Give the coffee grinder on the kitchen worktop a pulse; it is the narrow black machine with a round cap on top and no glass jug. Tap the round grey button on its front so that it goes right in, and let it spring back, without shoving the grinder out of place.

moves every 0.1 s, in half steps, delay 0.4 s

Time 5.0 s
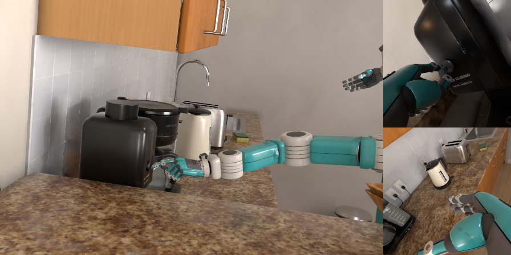C511 R625521614411536473485533593063t510492581i514569582m503570583r492570580l481569568e691538627 L495587525429571506565561545000t522448563i518428580m503474542r494475539l485475536e578566554

L590474484
L570480487
L542488491i499500500
L518496495i499501500
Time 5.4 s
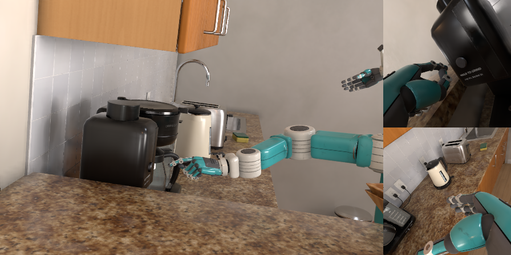C511 R625521614411536473485533593063t510492581i514569582m503570583r492570580l481569568e691538627 L510583522430571506565561545000t522448563i520427580m503474542r494475539l485475536e584561564

hold
hold
hold
hold
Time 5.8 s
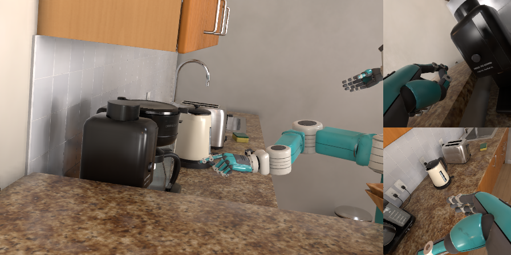C511 R625521614411536473485533593063t510492581i514569582m503570583r492570580l481569568e691538627 L523580520430571506565561545000t522448563i519427580m503474542r494475539l485475536e587560568

hold
L503498497
hold
hold
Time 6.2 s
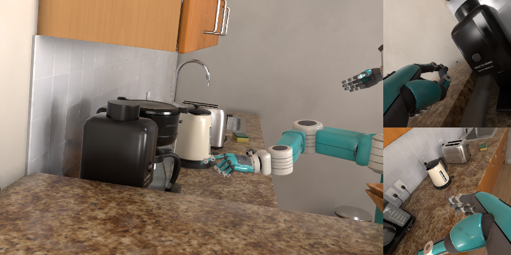C511 R625521614411536473485533593063t510492581i514569582m503570583r492570580l481569568e691538627 L523580520430571506565561545000t522448563i519428580m503474542r494475539l485475536e587560568

hold
hold
hold
hold
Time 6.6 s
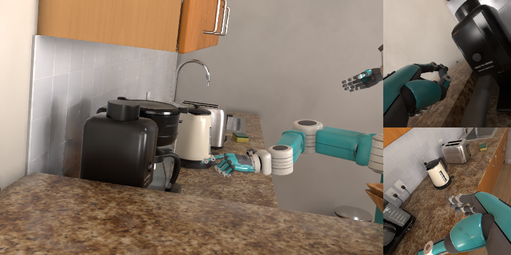C511 R625521614411536473485533593063t510492581i514569582m503570583r492570580l481569568e691538627 L523580520430571506565561545000t522448563i519428580m503474542r494475539l485475536e587560568

done
